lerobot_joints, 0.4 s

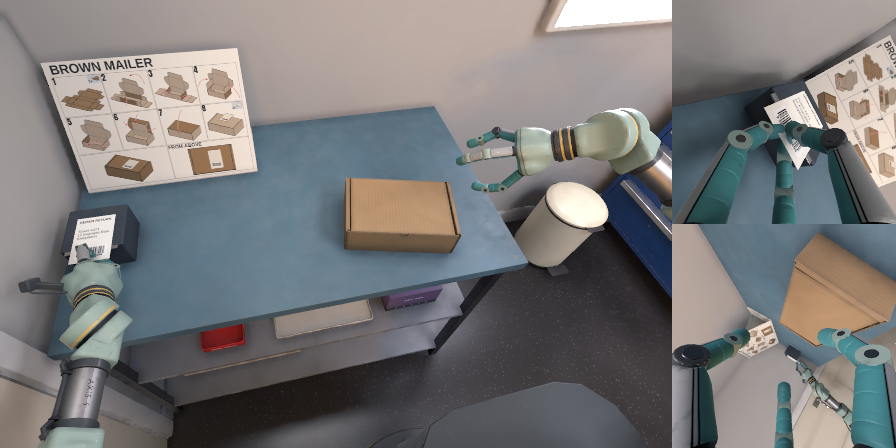R joints 76 44 -59 89 -104 69 41, 646 -141 1005, 44 68 -59, -89 43 -17, 86, tips 0 -51 147, 44 25 147, -44 25 146. L joints 51 67 -57 72 32 -30 -123, 658 650 874, 86 33 -39, 42 -1 91, 0, tips 0 10 147, 6 -4 146, -5 -3 145. Torso joints 281. Base. Camera 174 285 1544, 56 -17 -81, -23 -97 4
{"right_j1.pos": 76.4, "right_j2.pos": 43.6, "right_j3.pos": -59.5, "right_j4.pos": 88.7, "right_j5.pos": -104.5, "right_j6.pos": 68.7, "right_j7.pos": 40.7, "right_grip.pos": 60, "right_thumb_x.pos": 0.0, "right_thumb_y.pos": -51.1, "right_thumb_z.pos": 147.1, "right_index_x.pos": 44.3, "right_index_y.pos": 25.4, "right_index_z.pos": 146.9, "right_middle_x.pos": -43.9, "right_middle_y.pos": 25.4, "right_middle_z.pos": 146.4, "left_j1.pos": 50.9, "left_j2.pos": 67.5, "left_j3.pos": -57.2, "left_j4.pos": 71.6, "left_j5.pos": 32.5, "left_j6.pos": -29.8, "left_j7.pos": -122.5, "left_grip.pos": 0, "left_thumb_x.pos": 0.0, "left_thumb_y.pos": 10.2, "left_thumb_z.pos": 146.5, "left_index_x.pos": 6.1, "left_index_y.pos": -4.2, "left_index_z.pos": 146.2, "left_middle_x.pos": -5.4, "left_middle_y.pos": -2.6, "left_middle_z.pos": 145.2, "t1.pos": 281.1, "forward.pos": 0.0, "left.pos": 0.0, "turn_left.pos": 0.0}

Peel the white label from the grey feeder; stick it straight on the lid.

{"right_j1.pos": 76.3, "right_j2.pos": 43.5, "right_j3.pos": -59.5, "right_j4.pos": 88.8, "right_j5.pos": -104.6, "right_j6.pos": 68.5, "right_j7.pos": 40.8, "right_grip.pos": 61, "right_thumb_x.pos": 0.0, "right_thumb_y.pos": -51.6, "right_thumb_z.pos": 146.8, "right_index_x.pos": 44.0, "right_index_y.pos": 25.1, "right_index_z.pos": 147.1, "right_middle_x.pos": -44.1, "right_middle_y.pos": 25.7, "right_middle_z.pos": 146.4, "left_j1.pos": 48.6, "left_j2.pos": 70.8, "left_j3.pos": -56.1, "left_j4.pos": 76.7, "left_j5.pos": 31.8, "left_j6.pos": -31.6, "left_j7.pos": -119.2, "left_grip.pos": 0, "left_thumb_x.pos": 0.0, "left_thumb_y.pos": 0.5, "left_thumb_z.pos": 141.9, "left_index_x.pos": -4.6, "left_index_y.pos": 2.3, "left_index_z.pos": 139.2, "left_middle_x.pos": 3.9, "left_middle_y.pos": 1.7, "left_middle_z.pos": 139.2, "t1.pos": 281.0, "forward.pos": -0.1, "left.pos": 0.0, "turn_left.pos": 0.0}
